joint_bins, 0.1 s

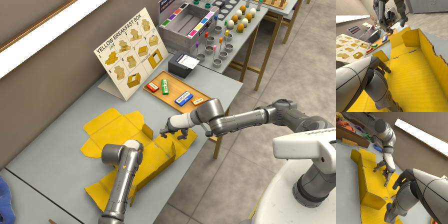R joints 27 46 -44 129 31 -60 29, 564 -109 899, 18 16 -97, 72 65 24, 26, tips 15 21 122, 17 81 124, 7 47 80, -11 43 72. L joints 48 34 -54 95 67 -58 -14, 642 37 816, 1 -1 -100, -31 95 -1, 69, tips 9 8 133, 16 -107 135, 6 -47 80, -10 -43 71. Torso joints 721. Base. Camera 108 433 1969, 41 -47 -78, -75 -66 0

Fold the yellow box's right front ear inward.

128 129 129 127 131 130 126 65 128 128 128 128 128 128 128 128 128 128 128 128 127 128 128 128 125 128 131 133 128 126 129 128 128 128 128 128 128 128 128 128 128 128 128 128
